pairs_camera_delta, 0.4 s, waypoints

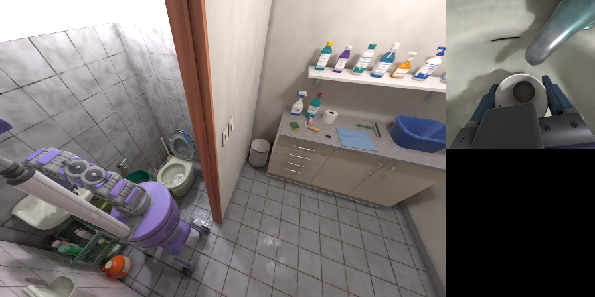R -1133 328 1100, -46 52 72, 24 -71 66, 75. Base. Camera 1785, -3 -69 -73

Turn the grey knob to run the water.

position x=+0 y=+1 z=+1 rotation rx=+0.0 ry=+0.0 rz=+0.0 grip=+18 | base forward=+0 left=+0 turn_left=+0.0
